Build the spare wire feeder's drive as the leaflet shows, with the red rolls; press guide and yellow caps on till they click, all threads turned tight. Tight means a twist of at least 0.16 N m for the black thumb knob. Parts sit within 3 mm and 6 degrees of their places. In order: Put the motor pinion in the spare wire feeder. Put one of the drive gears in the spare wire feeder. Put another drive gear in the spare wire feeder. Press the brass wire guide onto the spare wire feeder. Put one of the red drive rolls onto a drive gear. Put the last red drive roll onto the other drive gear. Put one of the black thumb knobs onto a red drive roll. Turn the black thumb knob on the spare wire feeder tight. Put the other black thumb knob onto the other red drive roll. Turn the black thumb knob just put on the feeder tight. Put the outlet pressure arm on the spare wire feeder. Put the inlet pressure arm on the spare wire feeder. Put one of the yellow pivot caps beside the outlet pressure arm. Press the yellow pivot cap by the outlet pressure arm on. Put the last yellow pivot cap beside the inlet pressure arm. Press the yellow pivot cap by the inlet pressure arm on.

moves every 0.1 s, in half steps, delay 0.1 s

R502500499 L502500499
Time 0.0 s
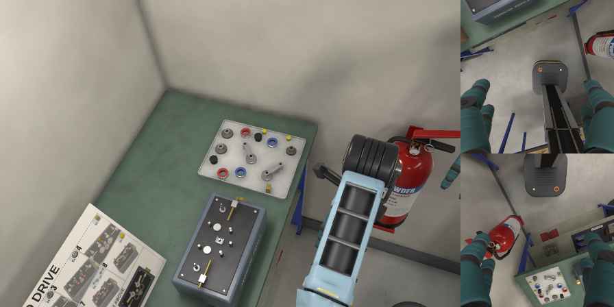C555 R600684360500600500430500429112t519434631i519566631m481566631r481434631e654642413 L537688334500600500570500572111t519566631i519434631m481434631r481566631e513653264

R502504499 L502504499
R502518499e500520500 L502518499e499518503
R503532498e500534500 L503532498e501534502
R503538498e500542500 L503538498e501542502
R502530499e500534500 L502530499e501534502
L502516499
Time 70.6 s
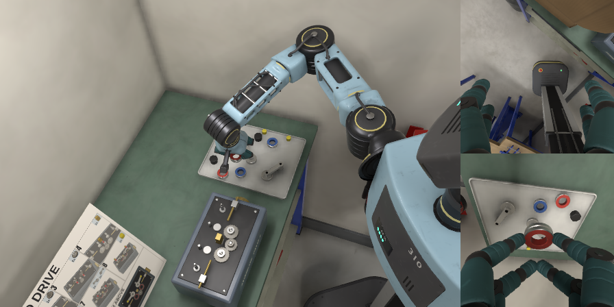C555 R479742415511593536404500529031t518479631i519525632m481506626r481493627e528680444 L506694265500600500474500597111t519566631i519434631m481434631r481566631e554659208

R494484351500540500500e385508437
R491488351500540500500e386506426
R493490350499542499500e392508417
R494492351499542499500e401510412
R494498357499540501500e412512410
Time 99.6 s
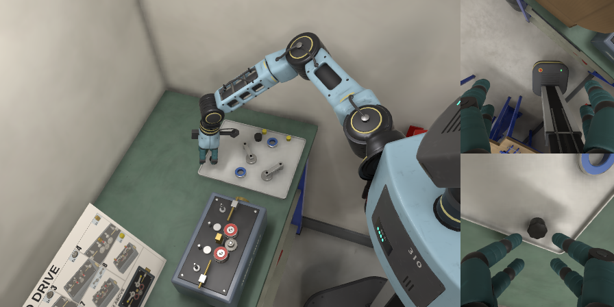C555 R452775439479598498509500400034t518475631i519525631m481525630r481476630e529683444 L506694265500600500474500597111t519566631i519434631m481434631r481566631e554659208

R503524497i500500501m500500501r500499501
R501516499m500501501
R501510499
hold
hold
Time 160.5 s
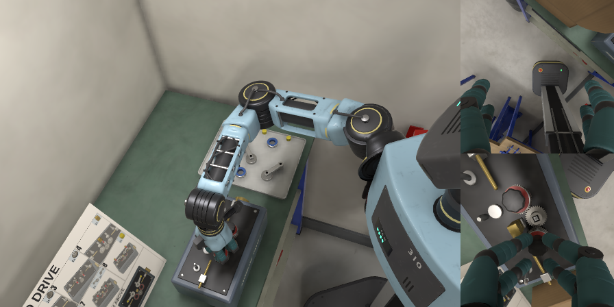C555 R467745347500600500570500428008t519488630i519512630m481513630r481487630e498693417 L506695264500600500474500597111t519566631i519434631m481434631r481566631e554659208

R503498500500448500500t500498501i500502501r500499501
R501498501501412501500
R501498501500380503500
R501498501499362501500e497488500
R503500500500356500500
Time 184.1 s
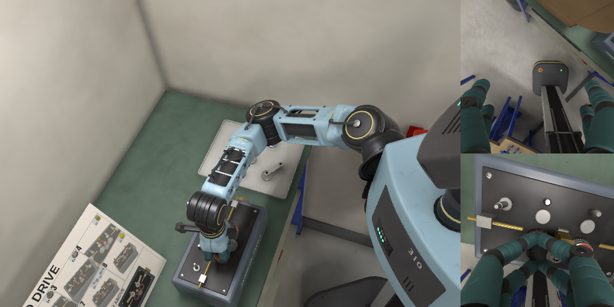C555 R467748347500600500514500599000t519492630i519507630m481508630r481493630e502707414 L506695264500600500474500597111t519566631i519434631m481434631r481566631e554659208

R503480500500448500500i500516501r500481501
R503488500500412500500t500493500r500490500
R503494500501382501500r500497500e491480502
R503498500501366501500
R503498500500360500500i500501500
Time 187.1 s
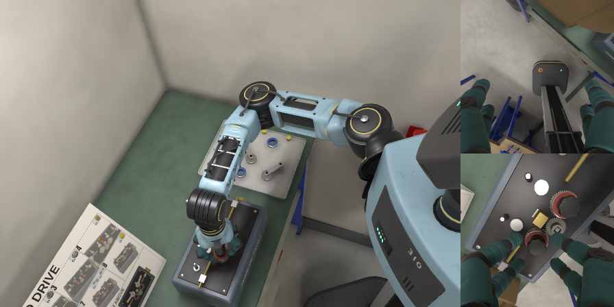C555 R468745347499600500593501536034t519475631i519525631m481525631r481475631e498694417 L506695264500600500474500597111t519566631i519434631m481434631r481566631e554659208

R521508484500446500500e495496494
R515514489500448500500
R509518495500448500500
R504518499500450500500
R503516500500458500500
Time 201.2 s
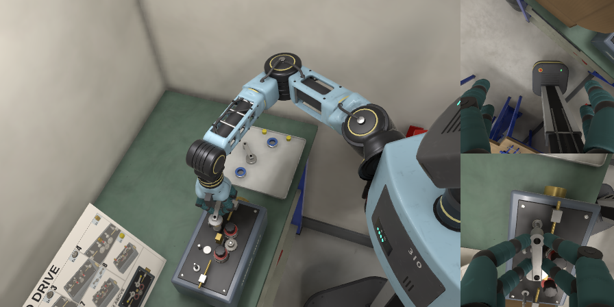C555 R467741375499600501598501481011t518487630i519513631m481511630r481488630e514688435 L506694264500600500474500597111t519566631i519434631m481434631r481566631e554658208

R503512500
R503512500
R503512500
R503512500
R503510500
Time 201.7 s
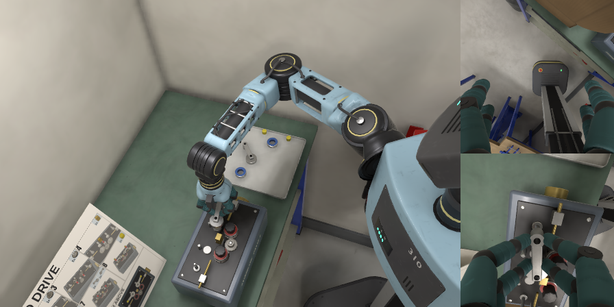C555 R467744375500600501598501482011t518487630i519513631m481511630r481488630e514689435 L506695264500600500474500597111t519566631i519434631m481434631r481566631e554658208

R501508499
hold
R501502499
R504500499
R506500500
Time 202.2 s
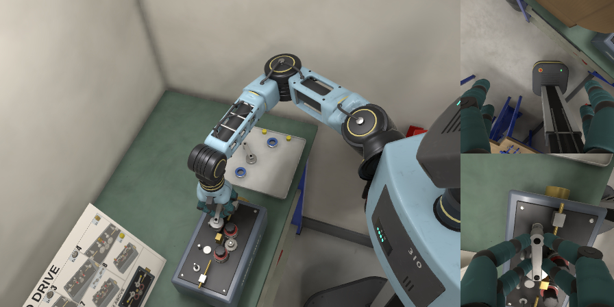C555 R467745375499600501598501482011t518487630i519513631m481511630r481488630e514689435 L506695264500600500474500597111t519566631i519434631m481434631r481566631e554658208

R504502502
R500500503
R500500500
R500500497
R501504499
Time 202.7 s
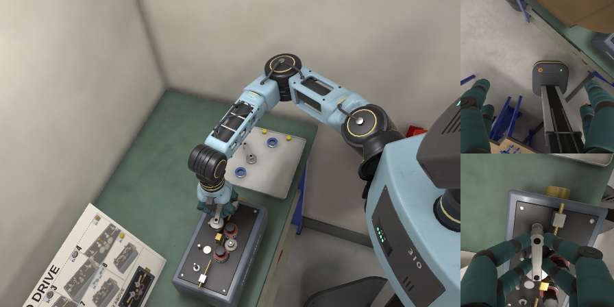C555 R467745375500600501598501482011t518487630i519513631m481511630r481488630e514690435 L506695264500600500474500597111t519566631i519434631m481434631r481566631e554658208

R503508500
R503512500
R503512500
R503512500
R503512500
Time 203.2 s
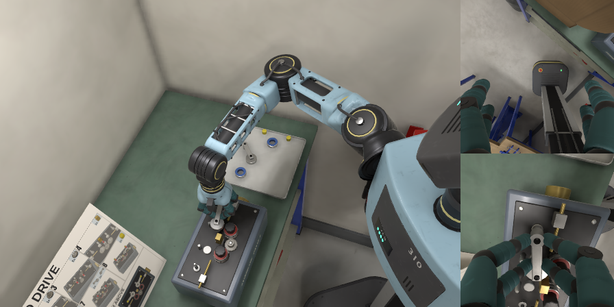C555 R467748375500600501598501482011t518487630i519513631m481511630r481488630e515690435 L506695264500600500474500597111t519566631i519434631m481434631r481566631e554658208

R503512500
R503512500
R503512500
R503512500
hold
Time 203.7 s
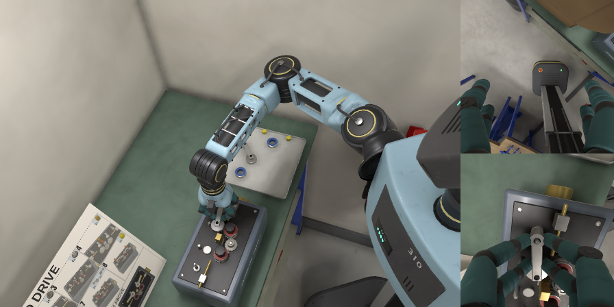C555 R467750375499600501598501482011t518487630i519513631m481511630r481488630e515691435 L506695264500600500474500597111t519566631i519434631m481434631r481566631e554658208

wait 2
R503504500t501516493i499472484m499474486r499527485
Rt500506498i500490496m500491496r500510496
R503502500t500499500i500501500m500501500r500499500
R503500500t500497500i500503500m500503500r500497500
R503498500
hold
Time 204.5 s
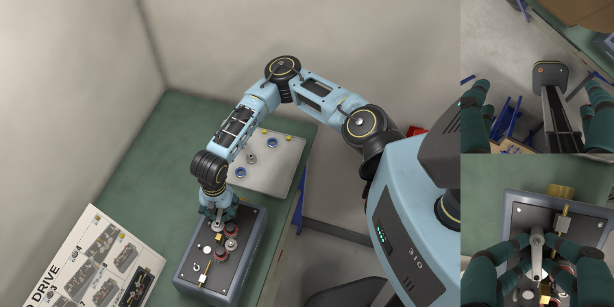C555 R467751375499600501598501482016t518484630i519516631m481514630r481485631e515691435 L506695264500600500474500597111t519566631i519434631m481434631r481566631e554659208

R501494499
R501490499
R503472500500504500500i500501500m500503500r500498500
R504456504500512500500
R507448523500536500500t500499500i500501500
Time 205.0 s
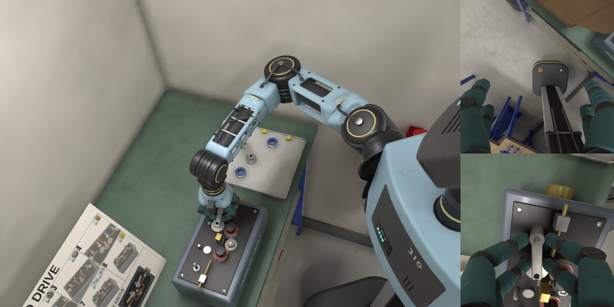C555 R467749375500600501598501481018t519483630i519517631m481516630r481483631e515690435 L506694264500600500474500597111t519566631i519434631m481434631r481566631e554658208

R512452543500562500500i500501500m500502500
R520464566500582500500t500499501r500499500
R523476582500592500500t500499501i500501500m500501501
R527488595500594500500
R528498602500594500500
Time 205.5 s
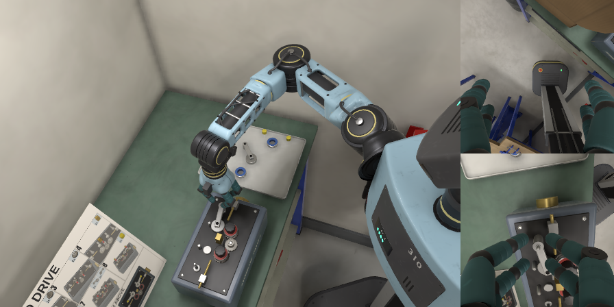C555 R469741386499600500580501440020t519482631i519518631m481518631r481482631e524683442 L506695264500600500474500597111t519566631i519434631m481434631r481566631e554659208

R529504606500594500500
R528508607500594500500
R529514606499596499500e573458520
R528520605500596500500
R528530602500596500500
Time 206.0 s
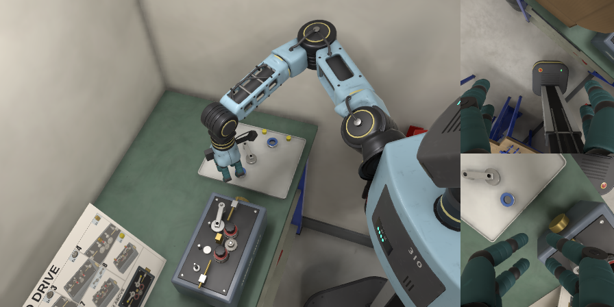C555 R474743406500600500528500404021t519482631i519519631m481518631r481482631e539673447 L506695264500600500474500597111t519566631i519434631m481434631r481566631e554659208

R528538599501594499500
R528544599501594499500
R528548596500594500500
R528552596500596500500
R527554595500596500500
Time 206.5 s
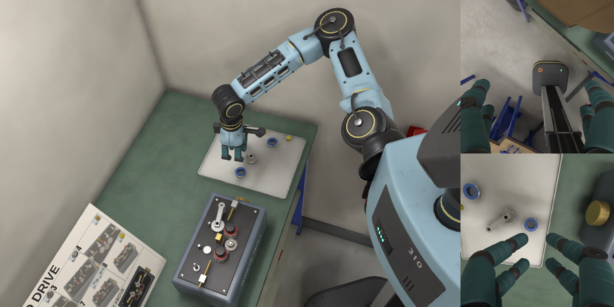C555 R479751426500600500465500406021t519482631i519519631m481518631r481482631e547668448 L506694265500600500474500597111t519566631i519434631m481434631r481566631e554659208

R526556590501596501500
R523560585503594500500
R522562575503590500500
R520562563503582500500
R514560542501562501500
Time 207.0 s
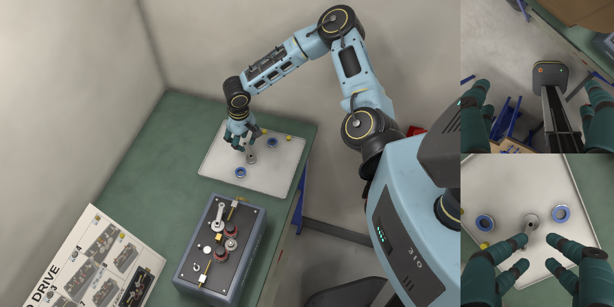C555 R483763443501600500416500446021t519482631i519519631m481518631r481482631e547668448 L506694265500600500474500597111t519566631i519434631m481434631r481566631e554659208

R510556523501540501500
R505540509
R503522503
hold
hold
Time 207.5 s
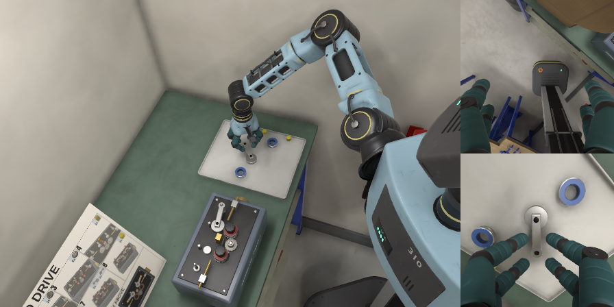C555 R484772447500600500406500466021t519482631i519519631m481518631r481482631e545670448 L506694265500600500474500597111t519566631i519434631m481434631r481566631e554659208

hold
R503506497t500497500i500503500m500503500r500497500
R503516497500498500500
R503524497t500498500i500502500
R503528497
R503526497
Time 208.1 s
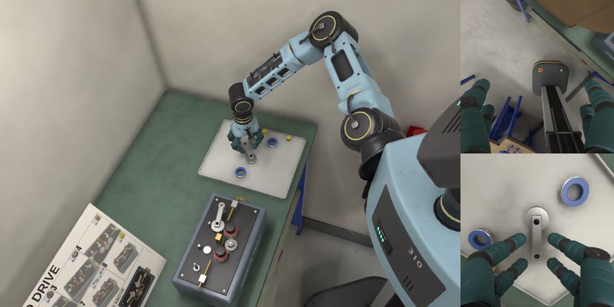C555 R484774447500600500406500466026t519479631i519521631m481521631r481479631e544671448 L506694265500600500474500597111t519566631i519434631m481434631r481566631e554659208

R504522499
R503516500
R504510499
R503506497
hold
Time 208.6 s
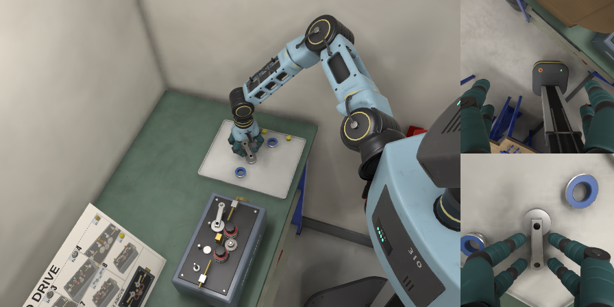C555 R484779447500600500406500466026t519479631i519521631m481521631r481479631e542673448 L506694265500600500474500597111t519566631i519434631m481434631r481566631e554659208

hold
hold
Rt500505500i500495500m500494500r500504500
hold
Rt500505500i500495500m500494500r500504500
Rt500505500i500495500m500494500r500504500
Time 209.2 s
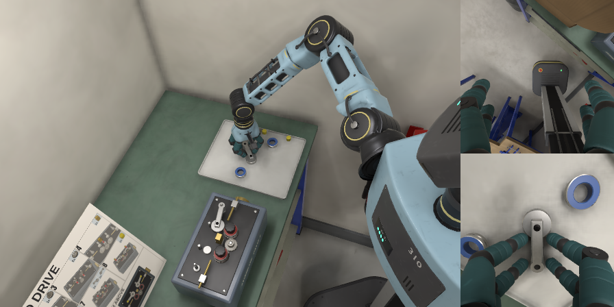C555 R484779447500600500406500466018t519483631i519517631m481517631r481482631e542673448 L506694265500600500474500597111t519566631i519434631m481434631r481566631e554659208

Rt500505500i500495500m500494500r500504500
Rt500505500i500495500m500499499r500504500
Rt500501500i500499500m500497499r500501500
Rt500510496i500486494m500483493r500514495
Rt500519490i500473485m500470484r500527486
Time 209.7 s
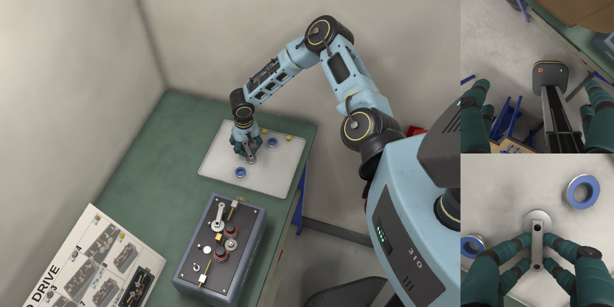C555 R484779447500600500406500466010t519487632i519513631m481514632r481484631e542673448 L506694265500600500474500597111t519566631i519434631m481434631r481566631e554659208

Rt500525485i500465476m500462475r500536477
Rt500524486i500465477r500535478
Rt500523487r500533479
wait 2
R501474499500498500500
R502450496500492500500
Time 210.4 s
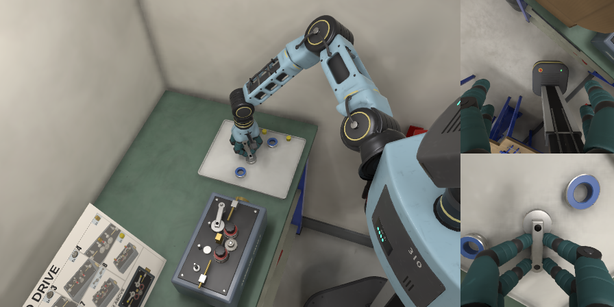C555 R484779447500600500406500466008t518488630i519513631m481513631r481486630e542673448 L506694265500600500474500597111t519566631i519434631m481434631r481566631e554659208

R495420477500472500500e535478503
R489402453500450500500e531478501
R479400424500434500500
R473408403500426500500
R468420391500424500500
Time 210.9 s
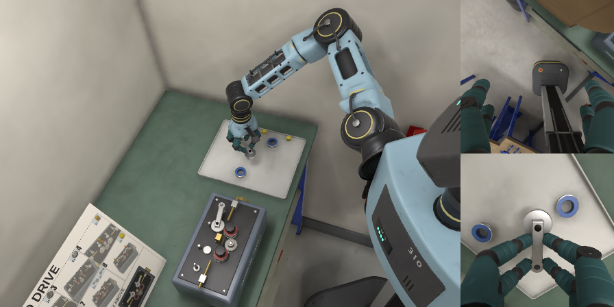C555 R482764440500600500418500443008t518489630i519513631m481513631r481486630e547668448 L506694265500600500474500597111t519566631i519434631m481434631r481566631e554659208

R467428384500424500500
R467430381500426500500
R467430381500426500500
R467430381499428499500
R466432380499428499500
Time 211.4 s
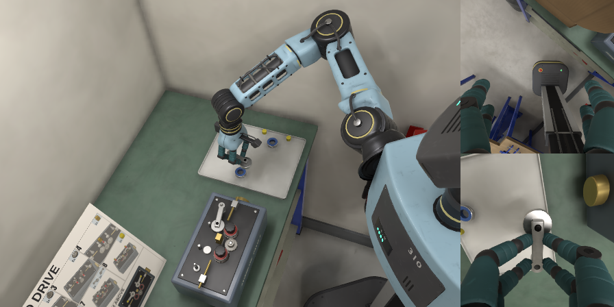C555 R476750417500600501456500410008t518489630i519513631m481513631r481486630e541672448 L506694265500600500474500597111t519566631i519434631m481434631r481566631e554659208

R466436377499428499500
R464444375500426500500
R465454372499426501500
R465464370499426501500
R463474368499426501500e396554440
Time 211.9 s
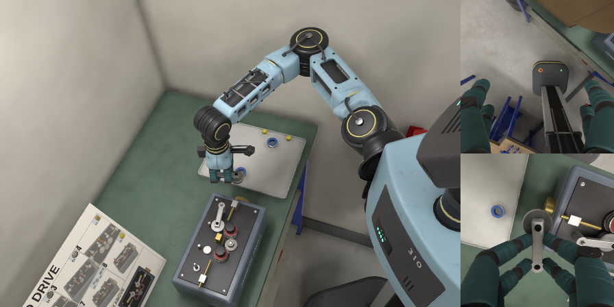C555 R468739393500600500504500400008t518489630i519513631m481513631r481486630e524682442 L506694265500600500474500597111t519566631i519434631m481434631r481566631e554659208

R463482365500426500500e391548426
R462486364500426500500
R464488362500428500500
R462488364499428501500
R463492365499428501500t501522488i500465476
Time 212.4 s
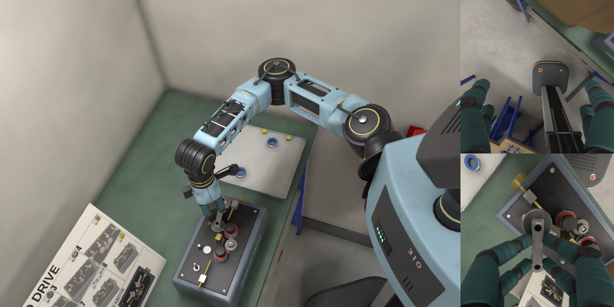C555 R461736367501600500551500414008t518489630i519513631m481513631r481486630e504691426 L506695264500600500474500597111t519566631i519434631m481434631r481566631e554659208

R466498371499428501500
R470508384499430501500
R480522416500448503500
R489534450500466503500
R497530479
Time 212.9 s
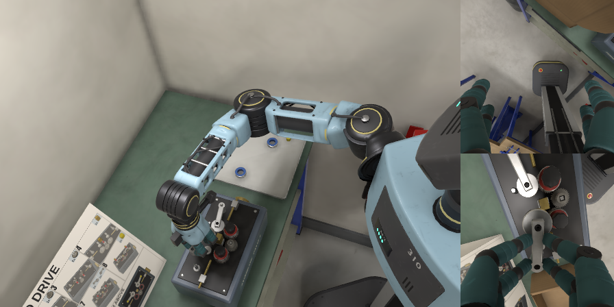C555 R454737345501600501583500445008t518489630i519513631m481513631r481486630e494694408 L506695264500600500474500597111t519566631i519434631m481434631r481566631e554659208

R502520496499494501500
R501506501
hold
hold
hold
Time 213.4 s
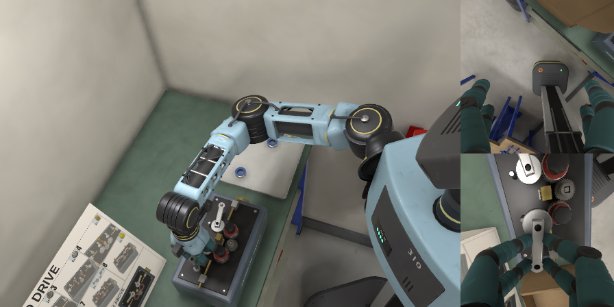C555 R454740343500600500586500449008t518489630i519513631m481513631r481486630e494695408 L506694264500600500474500597111t519566631i519434631m481434631r481566631e554659208

R500502500500498500500
R500504500500494500500
R503508500
R503510500
R503512500
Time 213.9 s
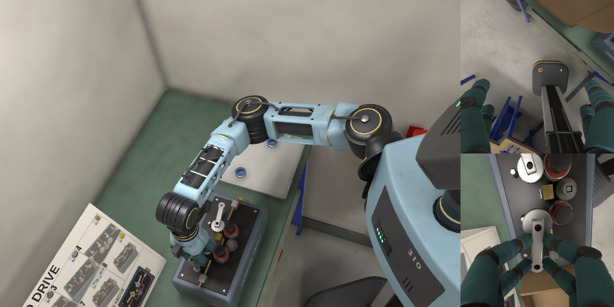C555 R454741343500600500587500451008t518489630i519513631m481513631r481486630e494695408 L506695264500600500474500597111t519566631i519434631m481434631r481566631e554659208

R503512500
R503512500
R503510500
R503510500
hold
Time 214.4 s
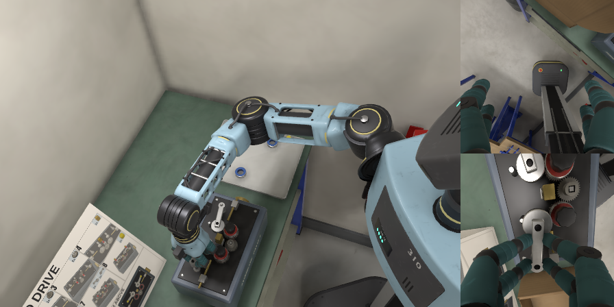C555 R454744343500600500587500451008t518489630i519513631m481513631r481486630e494696408 L506695264500600500474500597111t519566631i519434631m481434631r481566631e554659208

R503506500
hold
hold
R504500502
R503502503i499464475r499533480
R500502503
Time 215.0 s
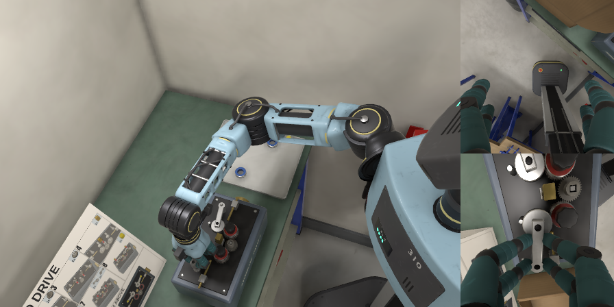C555 R454745343500600500587500451008t518489630i519513631m481513631r481486630e494697408 L506695264500600500474500597111t519566631i519434631m481434631r481566631e554659208

R499502501
R499500499
R500504500
R501508501
R501512501
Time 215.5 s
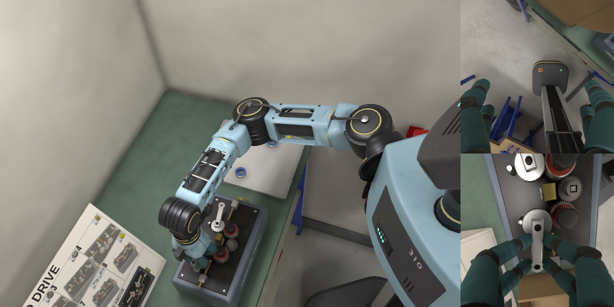C555 R454746343500600500587500451008t518489630i519512631m481513631r481486630e494697408 L506694264500600500474500597111t519566631i519434631m481434631r481566631e554659208

R501512501
R501512501
R501512501
R501514501
R501514501
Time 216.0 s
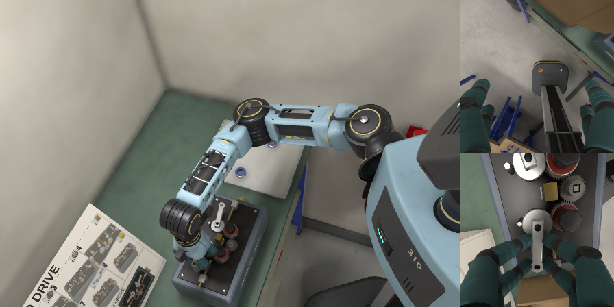C555 R454748343500600500587500451008t518489630i519512631m481513631r481486630e495698408 L506695264500600500474500597111t519566631i519434631m481434631r481566631e554659208

R501514501
R501512501
hold
hold
Rt501521489i499465475m499463475r499532480
